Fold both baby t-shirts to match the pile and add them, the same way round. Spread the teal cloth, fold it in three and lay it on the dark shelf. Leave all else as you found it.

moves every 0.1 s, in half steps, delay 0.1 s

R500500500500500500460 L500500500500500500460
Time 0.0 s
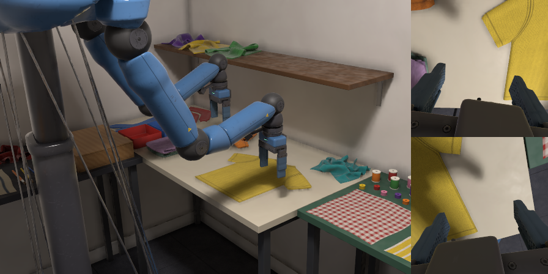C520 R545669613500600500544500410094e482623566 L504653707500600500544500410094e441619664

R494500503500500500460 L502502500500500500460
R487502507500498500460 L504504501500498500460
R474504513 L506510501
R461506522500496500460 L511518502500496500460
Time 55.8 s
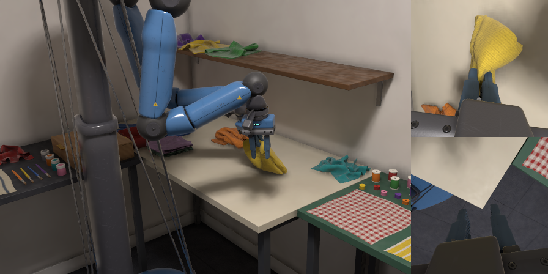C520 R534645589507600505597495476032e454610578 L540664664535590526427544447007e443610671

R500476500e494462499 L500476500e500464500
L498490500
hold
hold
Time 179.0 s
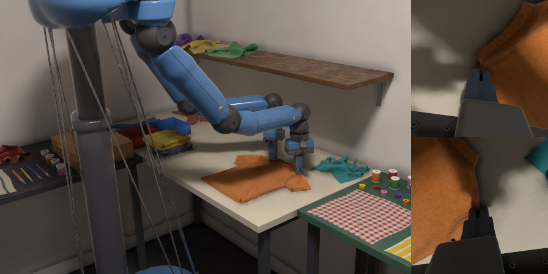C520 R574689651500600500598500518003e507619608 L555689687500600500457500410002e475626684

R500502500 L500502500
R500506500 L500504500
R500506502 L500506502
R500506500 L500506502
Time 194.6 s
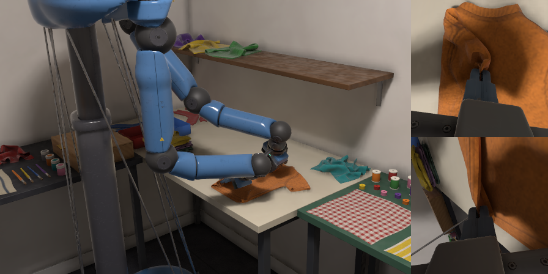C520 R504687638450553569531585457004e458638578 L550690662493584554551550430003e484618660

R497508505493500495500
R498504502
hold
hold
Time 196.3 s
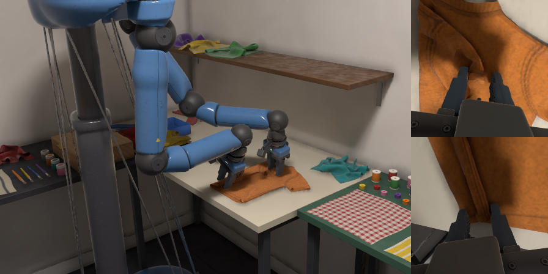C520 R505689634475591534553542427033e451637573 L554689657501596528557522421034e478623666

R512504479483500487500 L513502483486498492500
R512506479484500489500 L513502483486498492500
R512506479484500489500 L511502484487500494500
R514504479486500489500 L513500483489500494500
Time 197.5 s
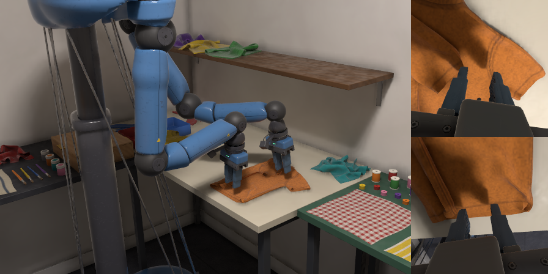C520 R512684622494599509558511420033e451637572 L560684648514599504559495419034e475625669

hold
hold
B500500499
B500500489
B500500471
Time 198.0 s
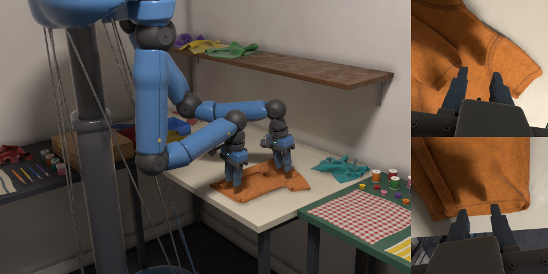C520 R512683622494599509558511419033e451637572 L560683648514599504559495419034e476625669

R500500498 B500500455
B500500448
B500500451
B500500463
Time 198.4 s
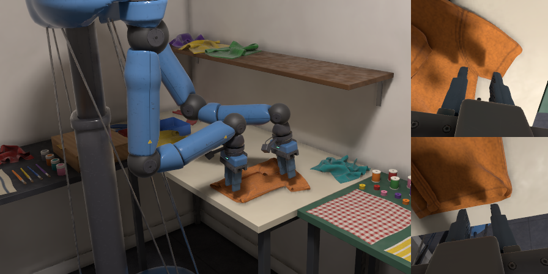C520 R511683612495599509548511413033e444637569 L562683632514599503549495413034e481625663

B500500481
hold
hold
hold
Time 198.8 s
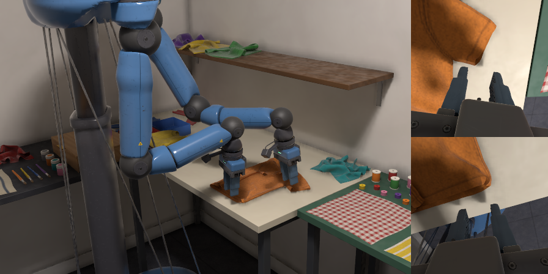C520 R510683606496599510542511410033e440637568 L562683622514599502542495409034e483625659

hold
hold
R508500500498496498500 L507500503500496502504
R517502505496492499500 L516502507499492506500
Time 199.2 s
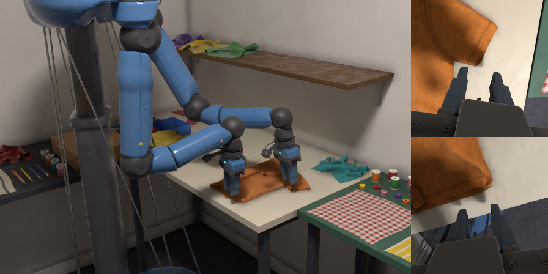C520 R510683606496599510542511410033e441637568 L562683622514599502542495410034e483625659

R528506509495488497500 L527504511498488509500
R539506511493484495500 L535506514496486511500
R543506512491484496500 L540506515496484513500
R541506510493484495500 L538504515498484513500
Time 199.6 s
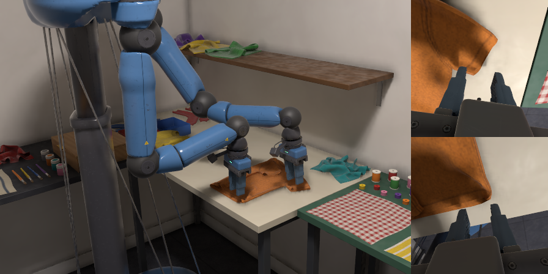C520 R515684607497600506549507413033e446637571 L567684624509600501549497413037e491620658

R532504506495486497500 L529502511498488509500
R522502506495490497500 L518500507499492504500
L509500504500496502500
hold
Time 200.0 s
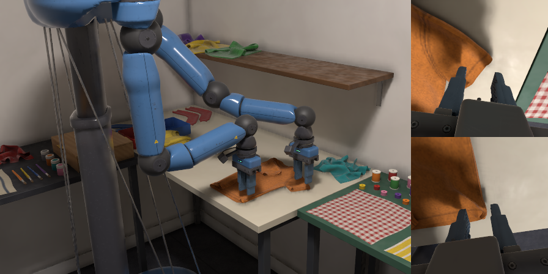C520 R524685609500600500559500419033e453638574 L575685627501600500558500419038e501611656

R500500500
hold
hold
R500508500 L500508500
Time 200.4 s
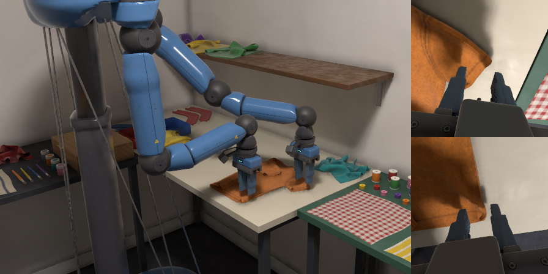C520 R524685609500600500559500419033e453638574 L575685627500600500559500419038e502611656

R500518498 L500518500
R502528498 L500526500
R502532498 L500532500
R502528498 L500528498
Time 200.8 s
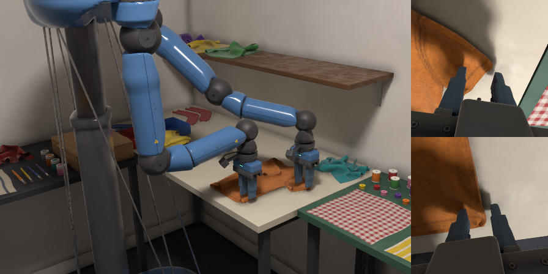C520 R524690609500600500559500419033e453638574 L575690627500600500559500419038e503609656

R500522498 L500520498
L500512500
hold
R500504500
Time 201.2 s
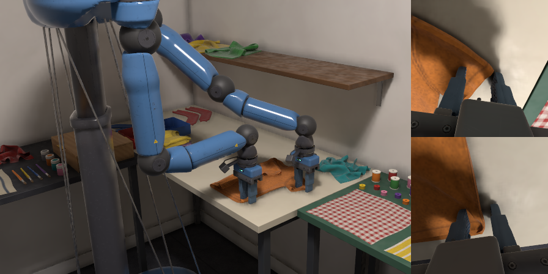C520 R524693609500600500559500419032e453638574 L575693627500600501559500419038e506606655

hold
R500504500500500500486 L498504502498500500490
R495504505 L495504507498500500490
R492504510 L490504512500500500490
L492504512500500500490
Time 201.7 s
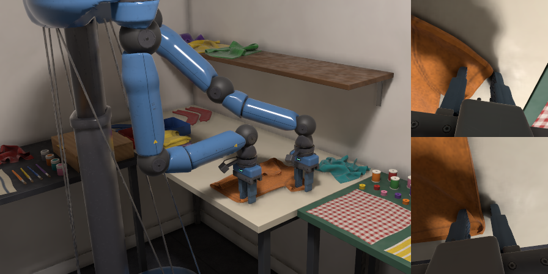C520 R524693609501600501559500419032e452638574 L575693627500600500559500419036e505608655

L497504505500500500490
L498504500500498500490
hold
hold
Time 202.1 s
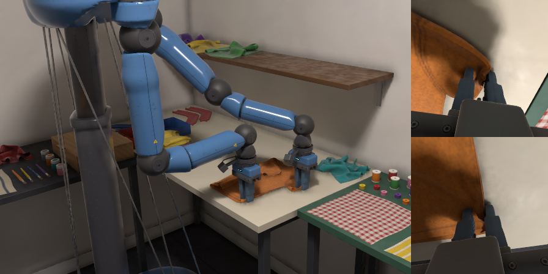C520 R523693610501600501559500419019e452638574 L574693629501600500559500420018e503610656

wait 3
R494504503498500502491 L495504505500502502491
R493504507498500502491 L492504510500502502491
R495504505500500500491 L492504510500500500491
R496504503 L495504505498498500495
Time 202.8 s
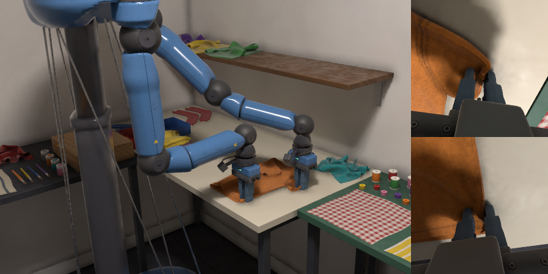C520 R523693611500600500559500419018e452638574 L573693630500600501559501419010e502611657

R496504501500500500492
L498504500500500500500
R500504498498500500495
hold
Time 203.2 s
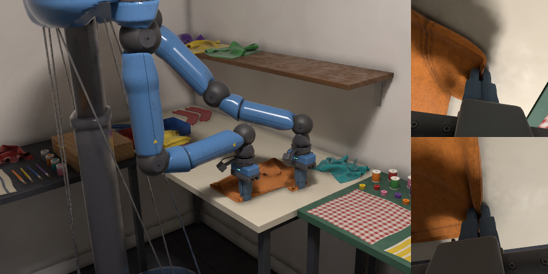C520 R522693611501600501559500419007e452638573 L573693630500600500559500419004e501612658

hold
hold
R500498500496500499500 L500498500498500498500
R500492500493500497500 L498490500495500497500
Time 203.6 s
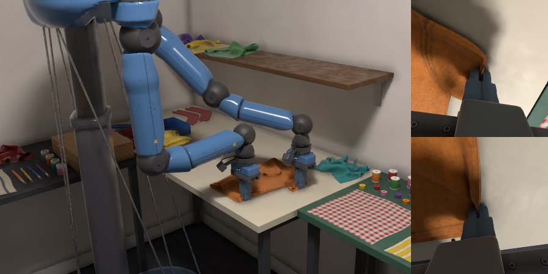C520 R522693611501600500559499419003e452638574 L573693630500600500559500419004e501612658

R498482500489500494500 L497480505495500495500
R496476503484500491500 L495474507494498491500
R496476503480500492500 L492470512492498489500
R497476505480500492500 L487466517490500490500
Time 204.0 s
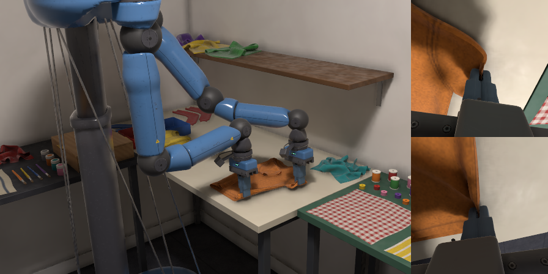C520 R522690612506599489559488420003e452638574 L572689631506600495559493420004e495618661

R497480505482502491500 L484466521490500490500
R495482507484502491500 L479466529489498488500
R492484512484500491500 L472468536488498488500
R489486514482500491500 L467470541487500486500
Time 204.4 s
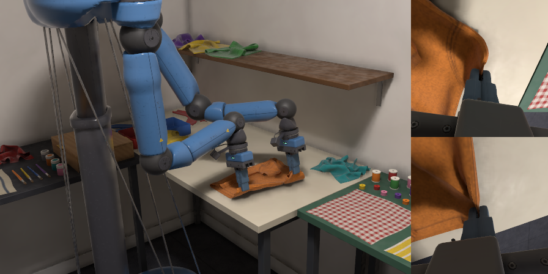C520 R521685613512596476557473422003e454638575 L568681637515598487559481421004e484626667

R489490514482502493500 L464474546487498486500
R489494514484502493500 L463480550487498486500
R489498514488500492500 L463490550487500486500
R487502517491500494500 L465498550487500486500
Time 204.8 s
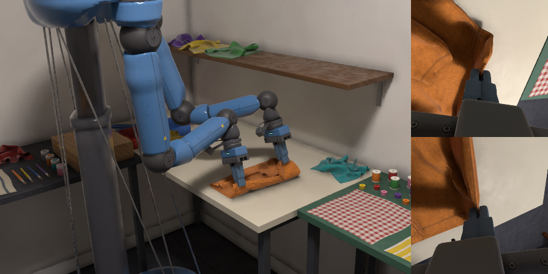C520 R519683616518591464554460426003e456637578 L560676647525594477557467425004e469633675

R487504517489500494500 L466504547487498486500
R487506517489500494500 L468510543487498486500
R489506514493502495500 L472516536489498486500
R490508512495502497500 L477522531489498488500
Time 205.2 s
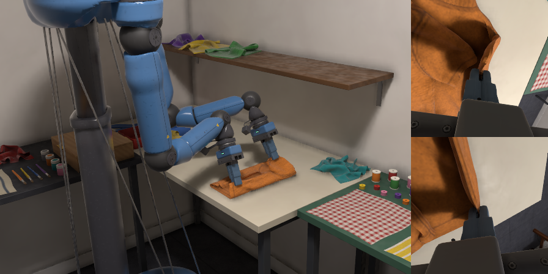C520 R516684620522587457552452429003e457637580 L552677658536588468553453429004e454637680

R494510509495500497500 L482526524490500490500
R495512507496500499500 L487526517492500489500
R497514505498500498500 L492524512492498489500
R497514505498500498500 L493524507492498491500
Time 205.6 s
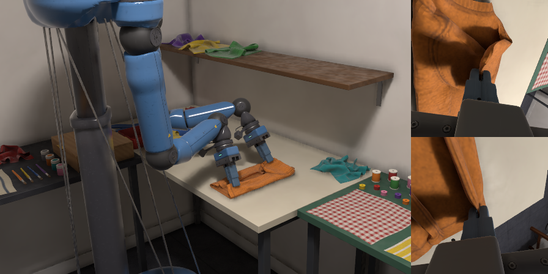C520 R515687622523585453550449431003e457637582 L549683662543582462549444433004e445638681

R496512503498500498500 L495520505495498493500
R498508502 L498516502495500495500
hold
R500502500 L500502500
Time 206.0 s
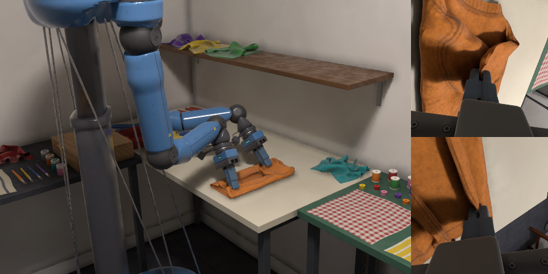C520 R514689623524585452550447431003e458637583 L548687663547578459547439436004e441638680

hold
hold
hold
R498496500502500502529 L498496502502500502530
R498492500507498505500 L498494502505500503500
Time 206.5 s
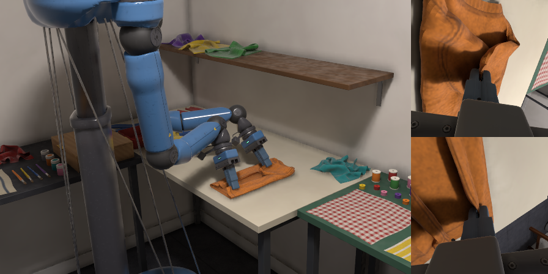C520 R514689623524585453550447431003e458637583 L548687663547578459547439436004e441638680

R498492500511498506500 L497492505509500506500
R498494502514500508500 L495494507512500510500
R495498505516500509500 L494496509514500509500
R493502505518498509500 L492500510516500511500
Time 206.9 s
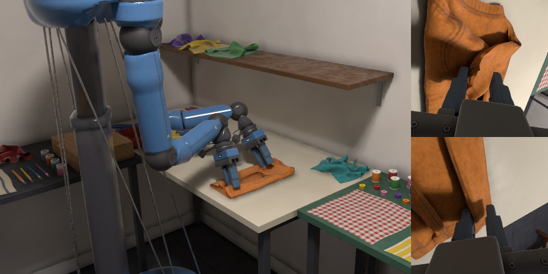C520 R514688623520589460553455428028e457637581 L547685665543583464549445433034e442638681

R491504506518498511500 L490504512519500515500
R489504508520500510500 L489506514521500516500
R490504510520500510500 L489506514521500514500
R490504510518498509500 L489506514519500515500
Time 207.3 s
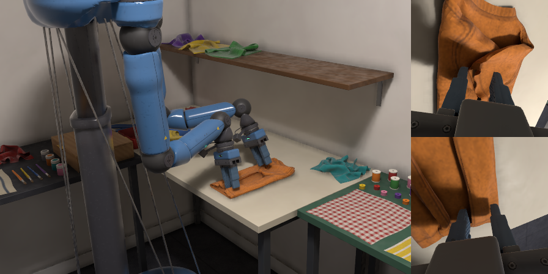C520 R512689625514595474556471423032e455637577 L545686667534591477554461426034e445638681

R490504510516498509500 L489504514517500515500
R491504508514500509500 L489502514517500513500
R492502510514500508500 L489502514516500511500
R492500510513500506500 L489504516516500511500
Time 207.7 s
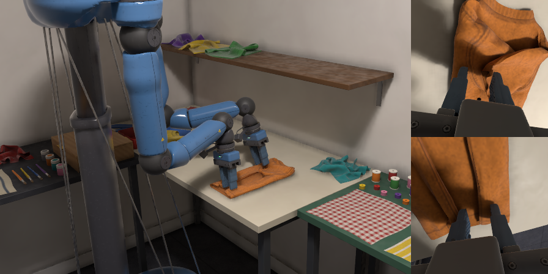C520 R510690627507599486558485420032e453638575 L543687671524596490557477421034e449637680

R491500508513500506500 L491502514514500511500
R493502507511500506500 L490500512512500510500
R495502505509500506500 L490502512510500508500
R496498503509500504500 L492500510507500505500
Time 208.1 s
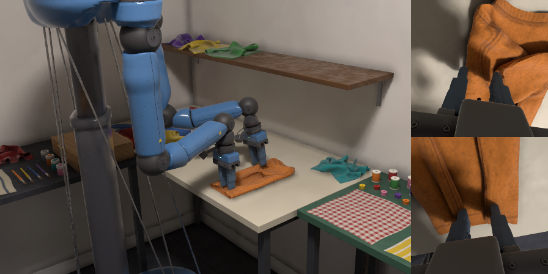C520 R508690629502600496559495419032e452638574 L541688674517599501559491419034e451637680

R498484500509500504500 L491486506
R500468498507500505500 L488470502
R502462498505500505500 L488466500
R502464498505500503500 L491468498
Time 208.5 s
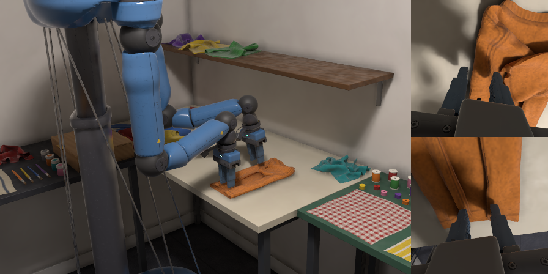C520 R508686629499600502559503419032e451638573 L538685675515599504559495419034e451637680

R502478500 L496480499
hold
hold
hold
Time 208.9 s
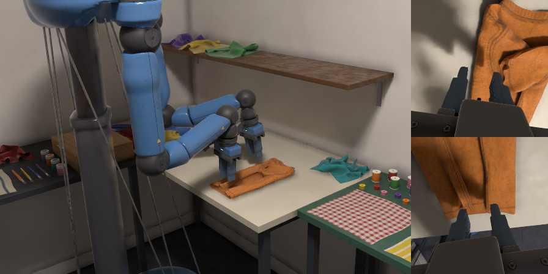C520 R508681629497600505559505419032e452638573 L537680675515599504559495419034e450637680

B500499504
B502496517
B504491534
B506486549
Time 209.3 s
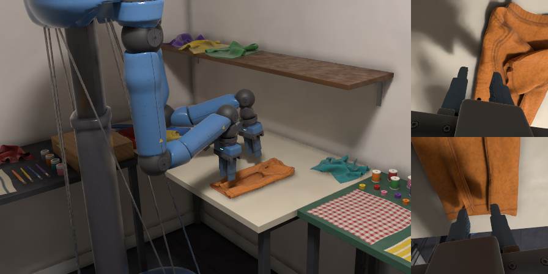C520 R508681631497600504562505422032e453638573 L536680678515599505562495421034e450637680

L502500498 B507483558
B508483562
B508484560
B507486553
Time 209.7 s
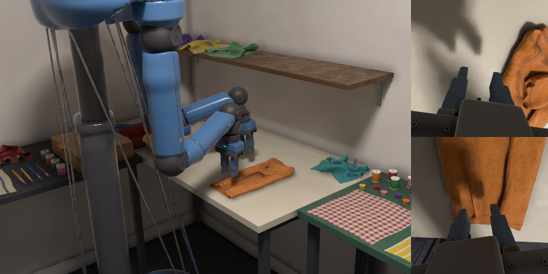C520 R510681638496600504575505434032e465638572 L529680690513599507575495434034e444637676

B505490540
B503494524
hold
hold
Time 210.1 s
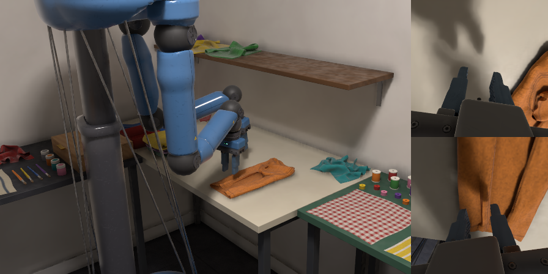C520 R511682643496600503582505442032e475638573 L524680697512599508581495442034e440637673

hold
hold
hold
hold
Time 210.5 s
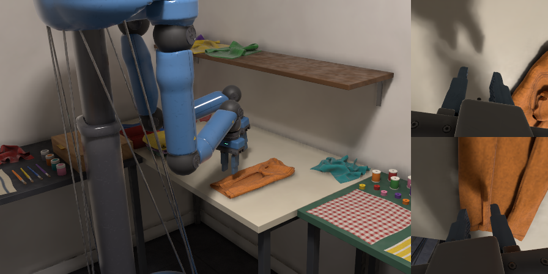C520 R510681643496600503581505442032e475638573 L524680696513599508581495442034e440637674

R502500498500500500508 L500500498500502500506
R501498496500498500500 L497498496500506500500
R500498492502496500500 L493498493500510500500
R500498488502496500500 L492498491502514500500
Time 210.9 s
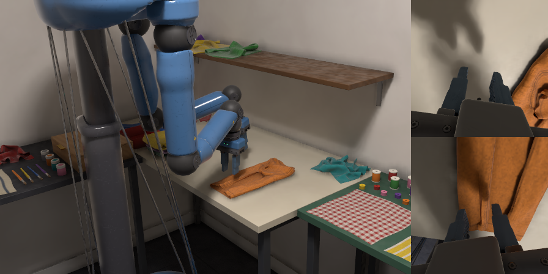C520 R511681643496600503582505443035e475638573 L524680696513599508580495440034e440637673

R501498485502494498500 L489498488502518500500
R503498483502492498500 L487498486500520500500
R504496479502492498500 L487498484502524502500
R504496479502490498500 L486496482502528502500
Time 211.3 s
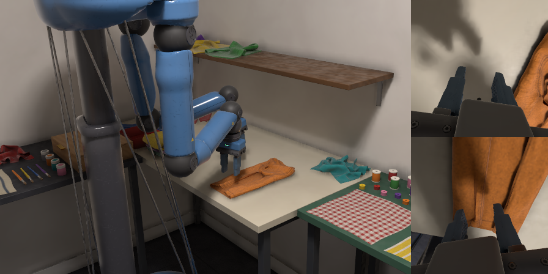C520 R511681640497600505584505447040e473638570 L521680694514599507571495430040e437638673

R504498477502488498500 L484496481502530500500
R503496475504488497500 L482496479502532500500
R503496473504488497500 L481498477502534500500
R503496473502488498500 L481498475502534502500
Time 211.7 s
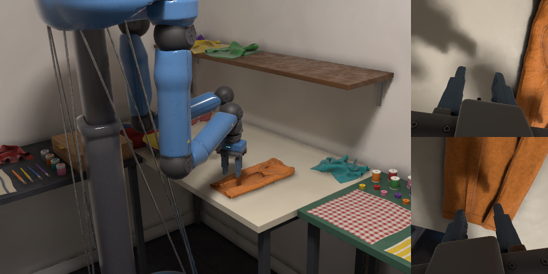C520 R512680634498600507589505455040e470637565 L517679689515599506550497414040e432638672

R503498475502486498500 L481496475502534502500
R503498475504486497500 L481496473502536500500
R503496475504486497500 L481498473502536500500
R502496477504486497500 L481498473502534502500
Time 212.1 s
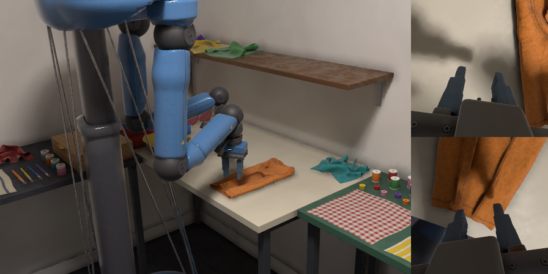C520 R513680628499600509594504465040e466636561 L513678683516599503525499403040e427637671

R502498479504486497500 L481496475502532502500
R502498479504484497500 L481498475500532500500
R501498484504484497500 L483500475500530500500
R499500486503486495500 L485498474502528500500
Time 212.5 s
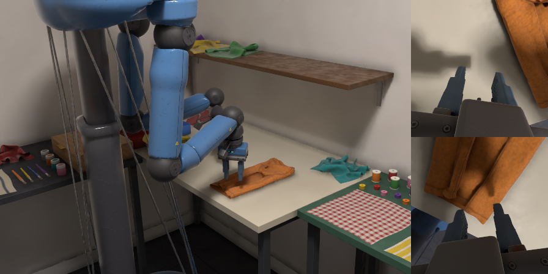C520 R513679623500599512597503477040e462635558 L509678677516599500500500400040e422637671

R500500488503486495500 L485498474502526502500
R498500490502486498500 L485500474502524502500
R498500492500484498500 L487502474502524500500
R499502494499482496500 L488504472504524499500
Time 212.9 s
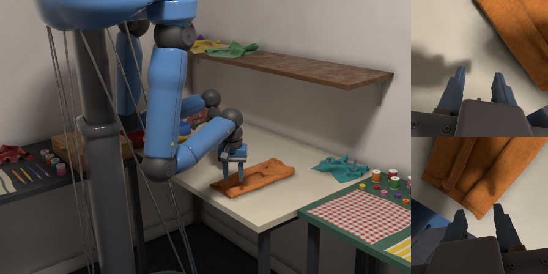C520 R513679621501599514599501488040e458635555 L505678671516599499480502402040e418637671

R499504494499480496500 L487504466504524499500
R497504493499478496500 L487504464504524499500
R497506493501476496500 L486506462504524499500
R497506494501476496500 L488508460502526502500
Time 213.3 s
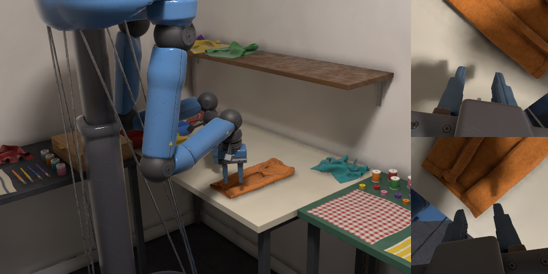C520 R512680619502599514600498504040e457634554 L502679664516599499462506408040e415636673

R497506494499476496500 L490508459502526502500
R499506494499476496500 L490508459504524499500
R499508494501476496500 L490510459504524499500
R497508494501476494500 L492510459502524500500
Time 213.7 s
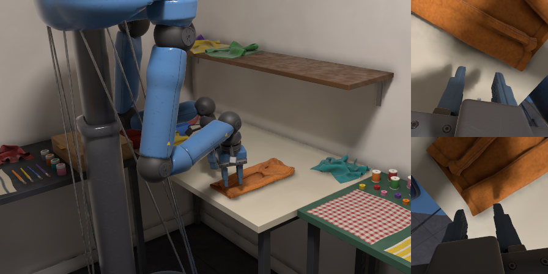C520 R512682618502599514597494523040e456633553 L500681655516599499444508417040e414636676

R497508494499476494500 L492508459502522500500
R499506496499476496500 L490508461504520499500
R499506496499478496500 L493508463502520500500
R497506496501480496500 L495508464502518500500
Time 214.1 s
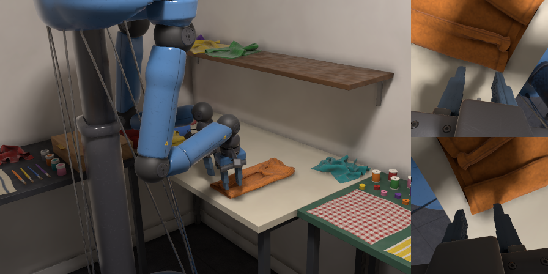C520 R512683617503599515591491541040e454633552 L498683646516599499431511428040e416636679

R497506496502482498500 L494506469502516500500
R499506496500484498500 L495506473502514502500
R500504498500486498500 L496506478502512502500
R500504498500488498500 L497504482500510500500
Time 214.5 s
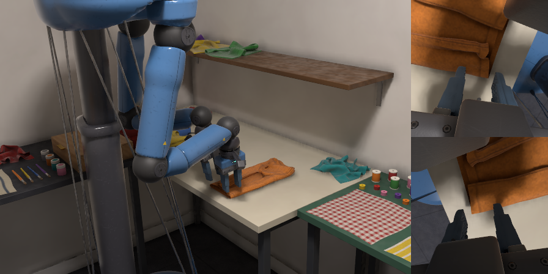C520 R511685616503599515584489553040e453632551 L497685639516599499423512437040e419636679

R500502498500492498500 L497502486
R498500500500496498500 L498502492500502500500
L499500496500502500500
R500500500
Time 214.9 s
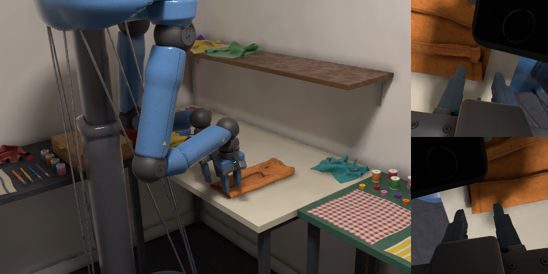C520 R511685616504599515581488557040e453632550 L496685636516599499421512440040e420636679

L500500500
hold
L500502502
R500508502 L500508502
R502518502 L502516502
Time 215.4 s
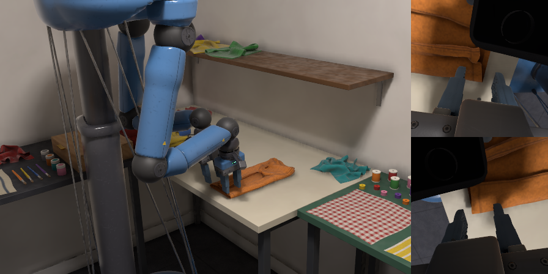C520 R511685616504599515581488557040e453632550 L496685636516599499421512441040e420636679

R503526504 L503526504
R501530504 L505530503
R501528504 L503528504
R502520502 L502520502
